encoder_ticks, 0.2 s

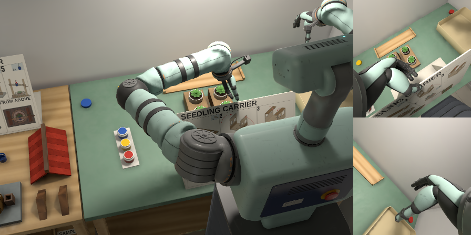R joints 45 58 -31 95 78 -87 58, 556 -307 334, 0 0 -100, 100 5 0, 77, tips 13 -6 105, 18 84 106, 3 84 105. L joints 67 38 -67 106 103 -90 115, 376 -1 280, -55 -33 -77, -81 2 58, 18, tips 13 -23 104, 20 -52 105, 3 -53 105. Torso joints 408. Base. Camera -426 414 1363, 57 -15 -81, -24 -97 1
2564,2709,1694,3135,2935,1055,2706,77,13,-6,105,18,84,106,3,84,105,2813,2483,1287,3253,3218,1022,3358,18,13,-23,104,20,-52,105,3,-53,105,408,0,0,2048

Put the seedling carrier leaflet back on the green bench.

2564,2709,1694,3136,2935,1054,2708,77,13,-6,105,18,83,106,3,85,105,2818,2550,1311,3267,3272,1013,3313,50,13,-5,104,18,-72,105,3,-71,105,408,0,0,2048
